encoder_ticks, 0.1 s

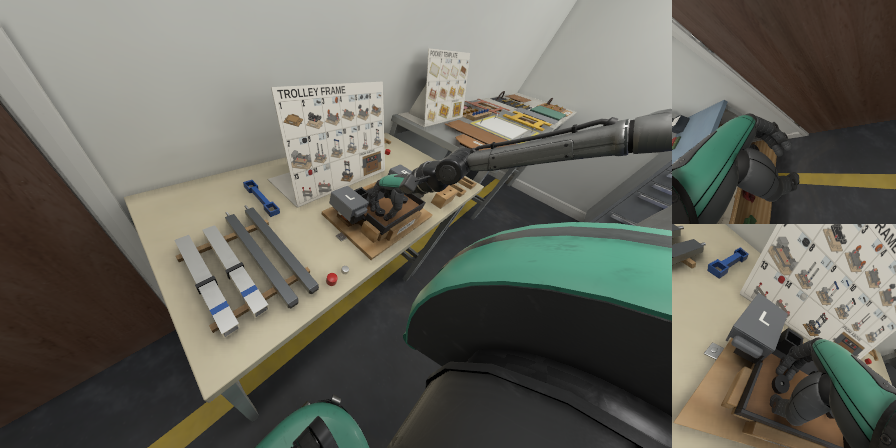R joints 39 129 -59 123 101 -15 12, 389 -495 825, 0 0 -100, 100 -10 0, 27, tips 15 26 124, 24 69 125, 6 69 125, -9 41 59, -22 40 53. L joints -34 61 72 127 65 -86 33, 392 498 928, 0 -1 -100, -90 -44 1, 31, tips 15 -24 125, 24 -70 125, 6 -70 125, -10 -40 66, -21 -39 60. Torso joints 157. Base. Head -42 34. Camera 170 -58 1199, 46 -55 -69, -65 -74 16
2494,3514,1381,3448,3197,1882,2184,27,15,26,124,24,69,125,6,69,125,-9,41,59,-22,40,53,1658,2740,2863,3498,2785,1068,2420,31,15,-24,125,24,-70,125,6,-70,125,-10,-40,66,-21,-39,60,157,0,0,2048,1570,2437

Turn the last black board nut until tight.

2700,3436,1270,3392,3366,1745,1817,22,15,28,125,24,65,126,6,65,126,-9,40,66,-22,39,59,1658,2741,2862,3497,2785,1069,2420,31,15,-23,125,24,-70,125,6,-70,125,-9,-40,66,-21,-39,60,157,0,0,2048,1571,2437
